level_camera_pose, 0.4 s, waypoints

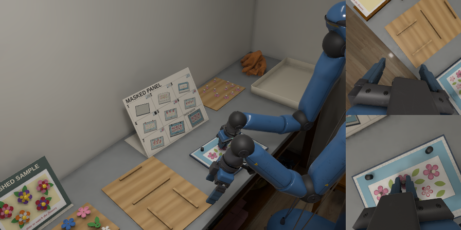R 189 1074 1232, -19 91 37, 88 0 47, 16. L 94 925 825, -42 91 4, 8 0 100, 94. Base. Camera 1107, -3 59 81, 100 4 0
R547768558481591537588500547016 L523731456458591504508500600094 B500500500

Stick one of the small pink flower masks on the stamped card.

R548761562480591537588499548022
